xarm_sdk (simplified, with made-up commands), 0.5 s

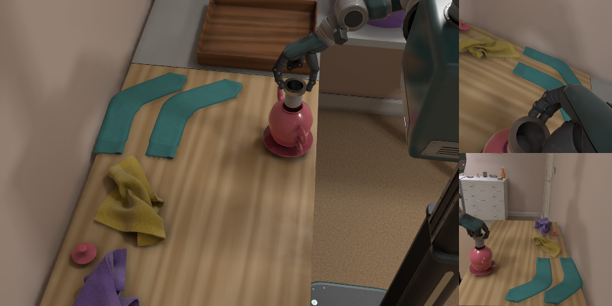R 278 -327 213, 2 29 -96, 100 -6 1, 52, tips 16 11 124, 24 78 125, 6 78 125, -10 43 56, -22 42 51. Base. Camera 314 675 1135, 8 -63 -77, -99 -13 0
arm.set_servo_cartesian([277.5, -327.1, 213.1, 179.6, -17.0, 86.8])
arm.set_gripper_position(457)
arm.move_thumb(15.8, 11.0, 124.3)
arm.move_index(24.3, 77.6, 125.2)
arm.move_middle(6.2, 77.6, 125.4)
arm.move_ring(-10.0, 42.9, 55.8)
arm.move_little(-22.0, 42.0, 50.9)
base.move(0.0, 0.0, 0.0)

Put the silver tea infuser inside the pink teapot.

arm.set_servo_cartesian([278.2, -324.7, 195.7, 180.1, -15.7, 86.7])
arm.set_gripper_position(324)
arm.move_thumb(17.1, 25.8, 122.4)
arm.move_index(22.7, 70.6, 125.1)
arm.move_middle(6.1, 70.7, 124.3)
arm.move_ring(-10.1, 43.1, 55.6)
arm.move_little(-21.6, 42.1, 51.0)
base.move(0.0, -0.2, 0.0)
